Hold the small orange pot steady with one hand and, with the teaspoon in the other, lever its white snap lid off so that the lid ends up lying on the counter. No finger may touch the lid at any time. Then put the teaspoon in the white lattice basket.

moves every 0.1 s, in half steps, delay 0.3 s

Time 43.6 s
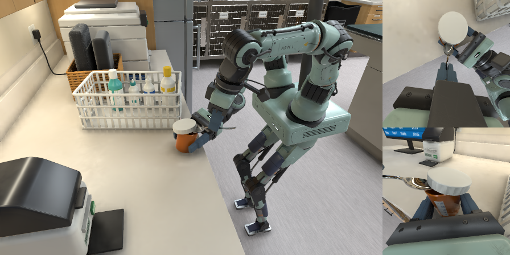C533 R494611404426526437433479571060e561562502 L517593397482597515541494591006e593542423

L486506507
L479510511
L477514511500500502500
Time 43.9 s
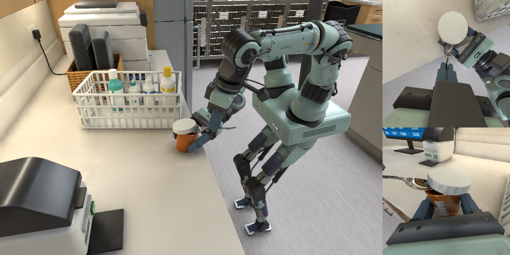C533 R494611404426526437433479571060e561562502 L517593397482597515541494591006e593542423

L479520511505500514500
L482526509513500527500
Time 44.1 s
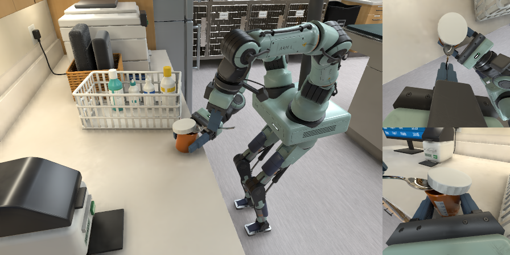C533 R494611404426526437433479571060e561562502 L515593398482597515541493591006e592543423

L488524505516500537500
L492518504518500541500
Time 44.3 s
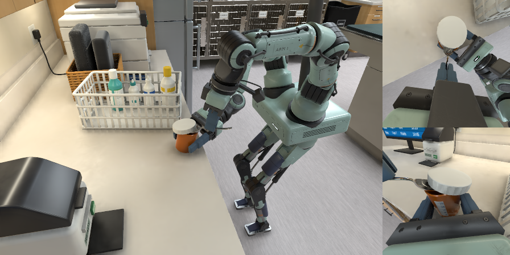C533 R494611404426526437433479571060e561562502 L513594398481597515541494591006e591543423

L494514504518500541500
L496510502518500539500e551494485
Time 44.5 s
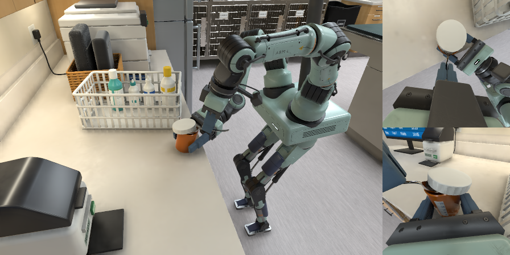C533 R494611404426526437433479571060e561562502 L512597399471594520542493591006e595542422

L498510500518500537500
L498508498518500537500
